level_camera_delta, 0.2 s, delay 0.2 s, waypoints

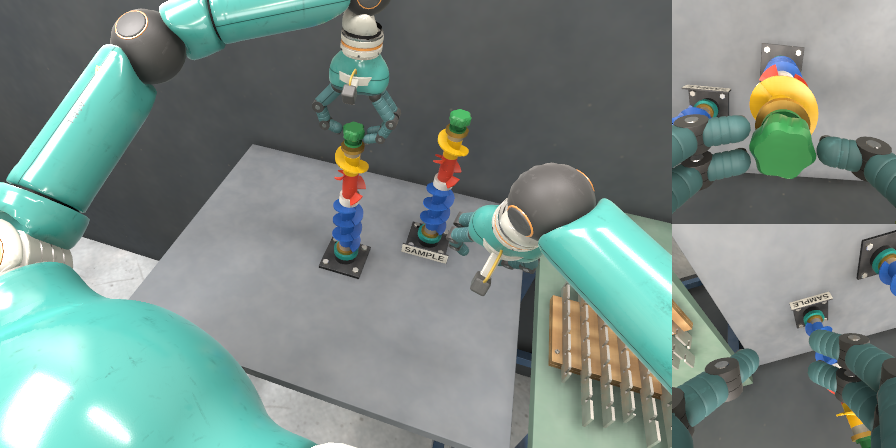R 223 482 416, 9 87 49, -88 -17 45, 33, tips 0 -25 145, 12 25 147, -12 24 146. L 42 445 630, -2 100 -1, -96 -2 28, 39, tips 0 28 129, 12 -28 131, -12 -28 131. Base. Camera 763, 2 72 69, 100 -3 0

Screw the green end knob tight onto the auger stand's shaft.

R500500499500500500501t500500500i500500500m500499500 L500500498502403500499t500499499i500500500m500500500 B500500500
